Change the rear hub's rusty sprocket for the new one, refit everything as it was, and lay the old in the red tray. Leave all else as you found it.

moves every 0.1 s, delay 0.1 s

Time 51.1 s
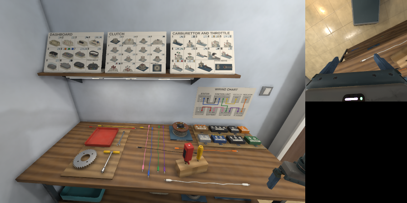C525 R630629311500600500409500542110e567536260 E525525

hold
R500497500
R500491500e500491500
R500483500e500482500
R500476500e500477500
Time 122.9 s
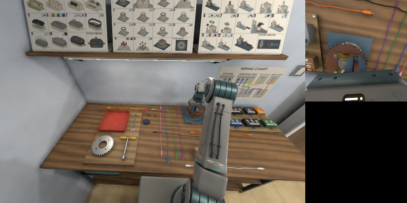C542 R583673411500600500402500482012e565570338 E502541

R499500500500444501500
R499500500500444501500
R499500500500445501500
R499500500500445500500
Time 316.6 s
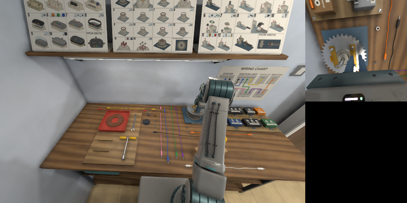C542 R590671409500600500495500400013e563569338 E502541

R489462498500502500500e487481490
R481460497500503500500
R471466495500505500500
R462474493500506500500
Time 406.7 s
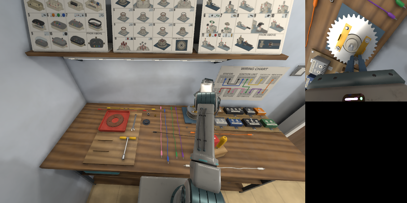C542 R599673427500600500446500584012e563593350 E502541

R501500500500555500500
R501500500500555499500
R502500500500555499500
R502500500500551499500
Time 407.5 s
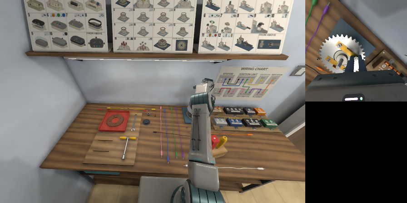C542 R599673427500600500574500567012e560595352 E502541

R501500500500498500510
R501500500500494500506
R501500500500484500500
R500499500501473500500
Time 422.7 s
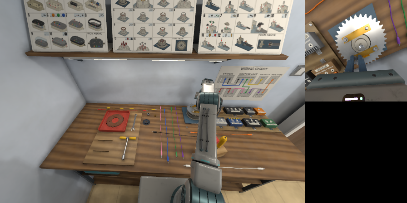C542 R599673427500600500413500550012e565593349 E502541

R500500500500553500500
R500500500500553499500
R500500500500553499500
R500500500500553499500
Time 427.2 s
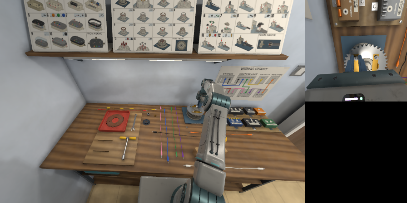C542 R599673427500600500495500400012e574592346 E502541

R500500500500552500500
R500500500500553500500
R500500500500553499500
R500500500500553499500
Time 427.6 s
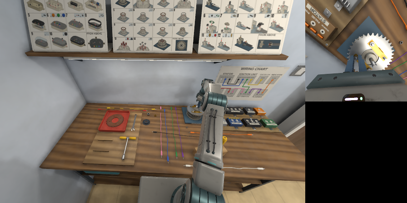C542 R599674427500600500427500432012e571592347 E502541

R500500500500553500500
R500500500500553500500
R500500500500552500500
R500500500500552500500
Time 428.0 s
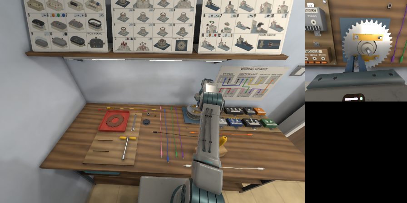C542 R599674427500600500400500494012e568592348 E502541

R500500500500553500500
R500500500500553499500
R500500500500553499500
R500500500500553500500
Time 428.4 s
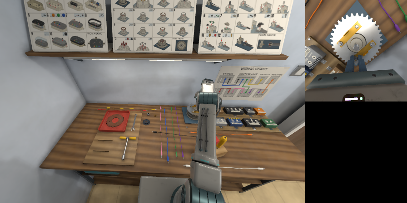C542 R599674427500600500431500573012e565593349 E502541

R500500500500553500500
R501500500500553499500
R501500500500553499500e490504504
R501500500500553499500
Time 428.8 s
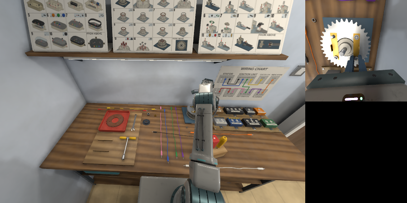C542 R599674427500600500493500600012e562594350 E502541

R501500500500553499500
R501500500500549499500
R501500500501531499500
hold
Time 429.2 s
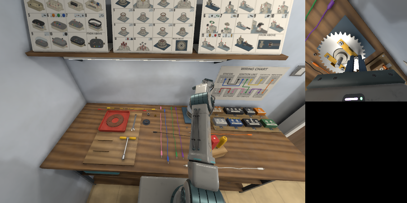C542 R599674427500600500564501577012e559596352 E502541

R500500500500502500500
hold
hold
R501500500500497500510
R501500500500493500506
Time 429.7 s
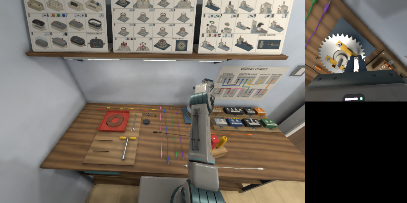C542 R599674427500600500572500570012e559596352 E502541

R501500500500484500500
R500500500500473500500
R499500500500461500500
R500500500500452500500
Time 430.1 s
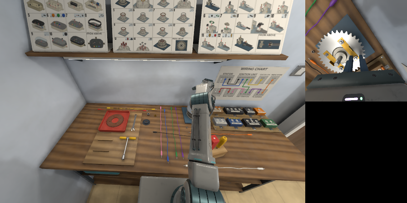C542 R600674427500600500554500584018e560595351 E502541

R500500500500448500500
R499500500500448500500
R499500500499448500500
R500500500499447500500
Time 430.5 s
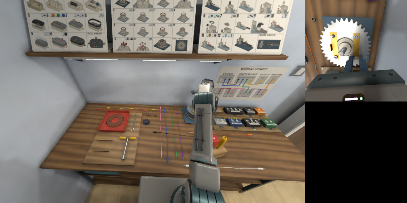C542 R599674427500600500492500600018e562594350 E502541

R500500500500447501500
R500499499500448501500
R500499499500448500500
R500500500500447500500
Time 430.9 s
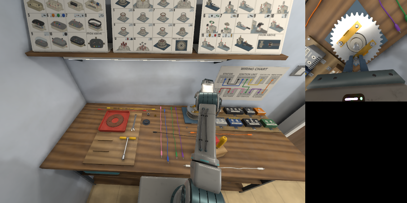C542 R599674427500600500425500566018e565593349 E502541

R500500500500447500500
R500500500500447500500
R500500500500448500500
R500500500500448500500
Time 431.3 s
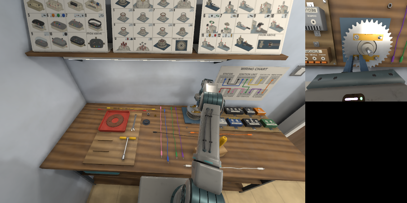C542 R599674427500600500401500484018e568592348 E502541

R500500500499447500500
R500500500499447500500
R500500500500448500500
R500500500500449500500
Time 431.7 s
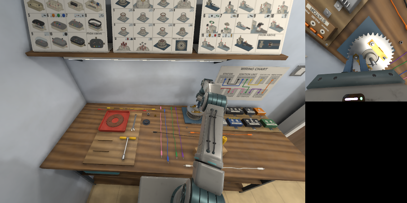C542 R599674427500600500441500419018e571593347 E502541

R500499500500455500500
R500500500500463500500
R500500499500471500500
R500500499500478500482
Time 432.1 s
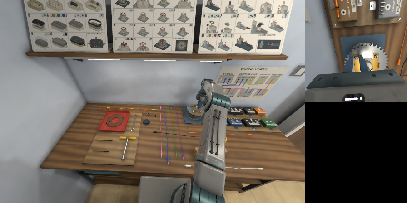C542 R599674427500600500503500400018e574593346 E502541

R500500500
R500500500500501500500
R500500500500515500500
R500500500500527500500e493500503
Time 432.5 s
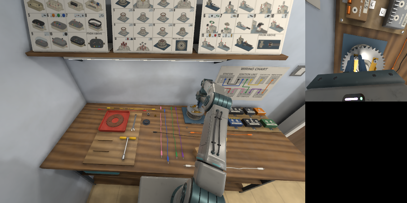C542 R599674427500600500523500403012e575592345 E502541

R500500500500540500500
R500500500500549500500
R500500500500552500500
R500500500500552500500
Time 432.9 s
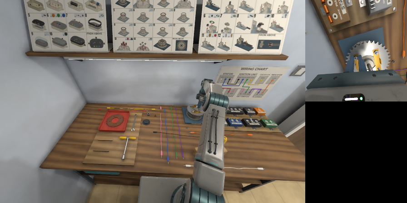C542 R599674427500600500477500403012e572592346 E502541

R500500500500553499500
R500500500500553499500
R500500500500553500500
R500500500501553500500
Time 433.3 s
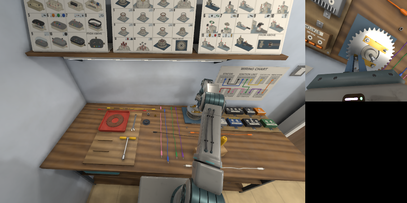C542 R599674427500600500410500456012e569592348 E502541

R500500500500553500500
R500500500500553500500
R500500500500553499500
R500500500500553499500
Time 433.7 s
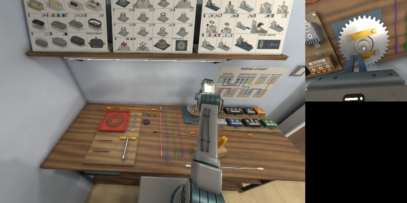C542 R599674427500600500405500532012e566593349 E502541

R500500500500553500500
R500500500500553500500
R500500500500552500500
R500500500500552499500
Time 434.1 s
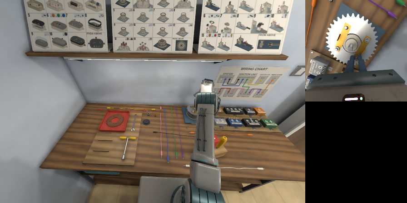C542 R599674427500600500447500585012e563594350 E502541

R500500500500553499500
R500500500501553499500
R500500500501553500500
R500500500500550500500
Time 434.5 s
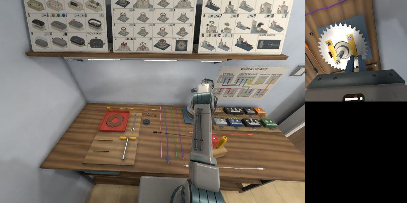C542 R599674427500600500522500598012e561595351 E502541

R500500500500532500500
hold
R501500500500503500500
hold
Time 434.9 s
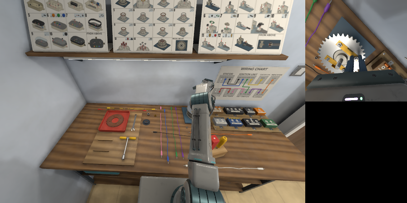C542 R599674427500600500571500571013e559595351 E502541

hold
R501500500500501500510
R501500500500501500506
hold
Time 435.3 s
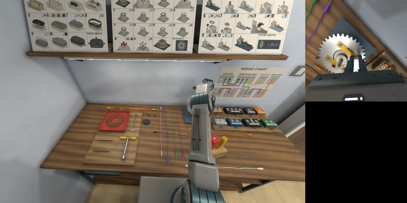C542 R599674427500600500571500570018e560596352 E502541

hold
R499499500
R499493500
R499485500500499500500
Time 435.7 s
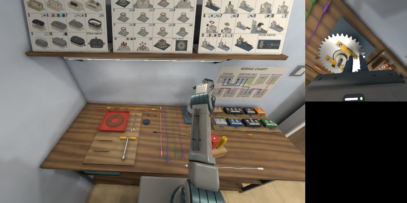C542 R600674427500600500572500570019e560596351 E502541

R499474498500497499500
R497468495500494500507e491481494
R492467489500489500500e486471491
R486472483500482500500
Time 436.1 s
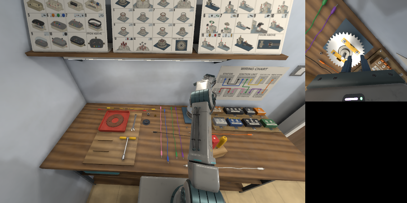C542 R599664426500600500568500573026e558590350 E502541

R481481475500475500500
R477492469499471500500
R473504466499467500500
R471514464500463500500
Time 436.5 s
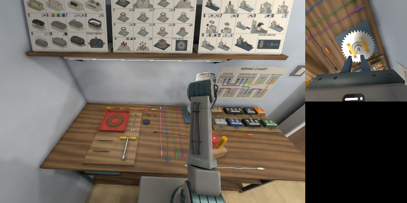C542 R590656415500600500535500594026e550572343 E502541

R472521464500461500500
R474526465499460500500
R476530468499460500500
R477533470499461501500
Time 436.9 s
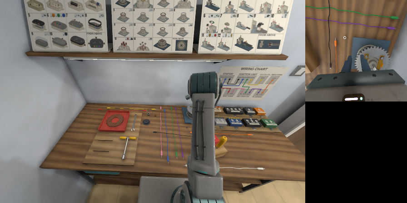C542 R579666399501600501477500597026e545560334 E502541

R479536473499464501500
R482539476499467500500
R487537482500471500500
R491532488500476500500
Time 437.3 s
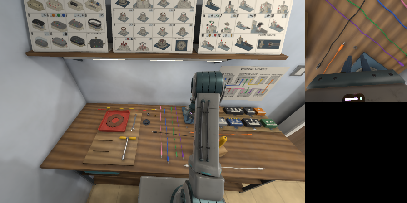C542 R570682388500600500432500573026e547558332 E502541

R495524493500483500500
R498516497500490500500
R500508499500495500500
hold
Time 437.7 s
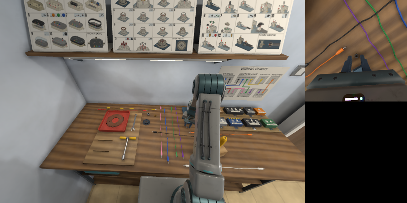C542 R569690386500600500418500557026e550562335 E502541

hold
hold
R500504501
R500509501
R500511500
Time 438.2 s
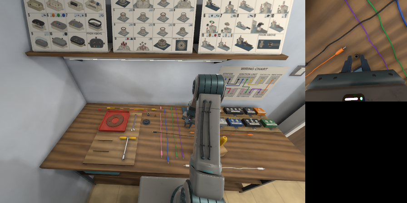C542 R569692386500600500417500555026e550563336 E502541

R500509500
hold
R500501500500501500474
hold
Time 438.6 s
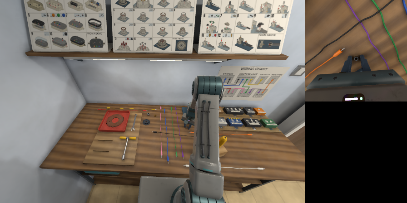C542 R568695386500600500417500556026e551565337 E502541

hold
hold
R500499500500499500500
R500493500500494500500
R501485501500486500500
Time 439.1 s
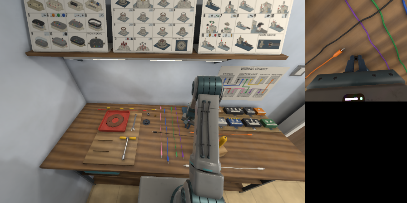C542 R568695386500600500417500556012e551565337 E502541

R502478502500472500500
R502473504500458501500
R504471508499451500500
R506472510499450500500
